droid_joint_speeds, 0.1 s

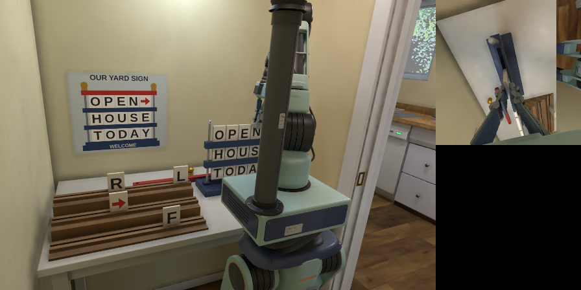R joints 28 26 3 91 10 69 -121, 488 -173 296, -1 20 -98, -100 -1 1, 7. Torso joints 434. Base. Camera -571 482 572, 87 -39 -30, -39 -92 6

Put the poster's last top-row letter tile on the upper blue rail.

[0.00, 0.02, 0.00, 0.03, 0.00, -0.06, -0.01, 1.00, 0.000, 0.000, 0.000, 0.00]
